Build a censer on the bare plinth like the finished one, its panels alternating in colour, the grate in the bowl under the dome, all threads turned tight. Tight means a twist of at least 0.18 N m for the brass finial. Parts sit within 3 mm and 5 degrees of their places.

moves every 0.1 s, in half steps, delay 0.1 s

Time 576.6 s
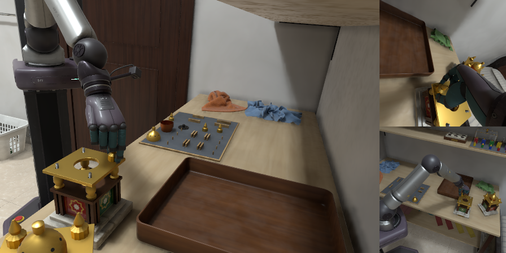C523 R462581388499600499555500417016t512526624i519568625m507545566r490541559l478541553e394475457

Rt489508500i510492500r500500502l500500502
Rt497509500i503491499m500500502
Rt506511499i496489498
Rt510513498i493488496r500500501
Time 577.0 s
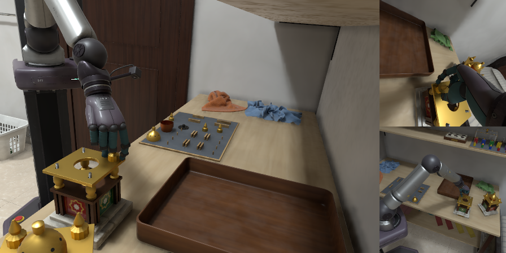C523 R462581388499600499555500417003t500534624i530559625m507545568r490541561l478540556e394475457

Rt511508499i494491497
Ri495492497
Rt511507499i495492497m500500501
Rt512508498i495492497
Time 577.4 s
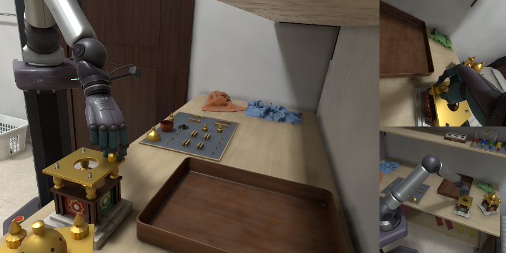C523 R462581388499600499555500417002t503534624i527559625m507545569r490541562l478540556e394475457

Rt512508497i494492496l501500501
Rt513509497i494491496
Rt512511496i494490496
Rt511512496
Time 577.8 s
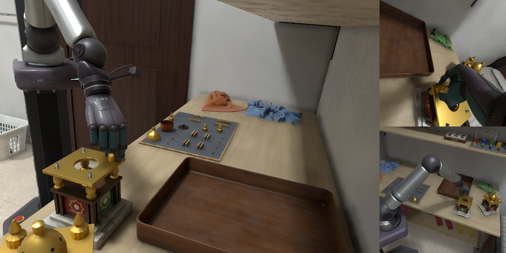C523 R462581388499600499555500417008t508531624i521563625m507545570r490541562l479540556e394475457

Rt510513496i498488496
Rt504499500i498501500
Rt502496500i498504500
Rt500495500i499505500
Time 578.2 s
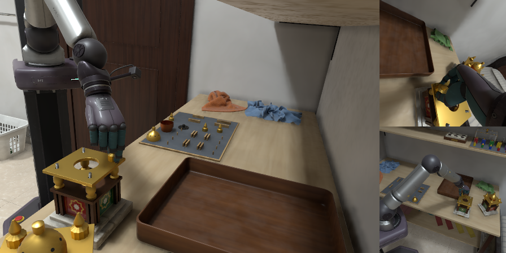C523 R462581388499600499555500417012t515528624i516566625m507545570r490541562l479540557e394475457

Rt496497500i503503500
Rt490501500i509500500r500500501
Rt486505500i513495500
Rt487507500i512493500
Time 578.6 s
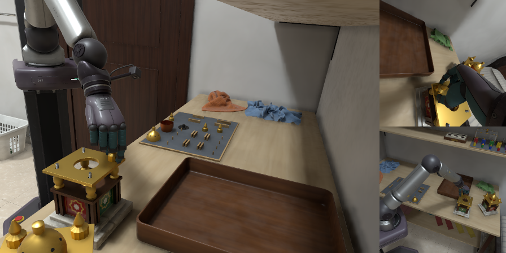C523 R462581388499600499555500417014t506527624i524567626m507545570r490541563l479540557e394475457

Rt494508499i506492499
Rt503511499i499490498
Rt509513499i494488497
Rt511508500
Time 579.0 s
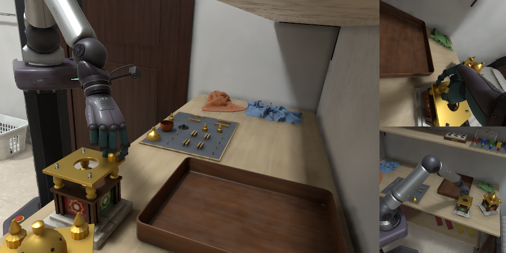C523 R462581388499600500555500417002t501535624i529558625m507545570r490541563l479540557e394475457

Rt511507499i495492497
Ri495492497
Rt511507498i494492497
Rt512508497i494492496
